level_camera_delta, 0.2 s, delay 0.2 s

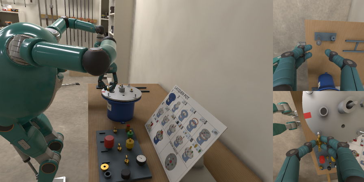R -123 342 880, 2 100 0, 99 -2 11, 8, tips 0 -14 145, 12 12 147, -12 11 147. L -276 312 1424, 1 100 0, 97 -1 24, 34, tips 0 26 145, 12 -25 147, -12 -25 146. Base. Camera 561, 3 37 93, 100 -9 0

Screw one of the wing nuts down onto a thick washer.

R498518511500500497492t500507498i500494498m500494498 L500500500500500500499t500500500i500500499m500500500
